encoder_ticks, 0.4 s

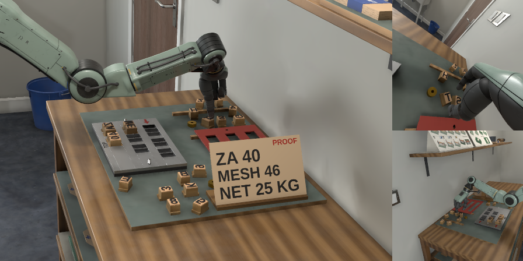R joints 19 43 68 36 -92 -71, 765 -101 74, 14 -4 -99, 53 84 4, 30, tips 20 22 149, 19 90 150, 8 52 90, -14 48 79. Torso joints 628. Base. Camera -223 -1646 819, 47 78 -41, 87 -50 5
2262,2539,2821,2458,999,1236,30,20,22,149,19,90,150,8,52,90,-14,48,79,628,0,0,2048

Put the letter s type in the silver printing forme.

2258,2640,2608,2483,1042,1075,30,20,22,149,19,90,150,8,52,90,-14,48,79,628,0,0,2048
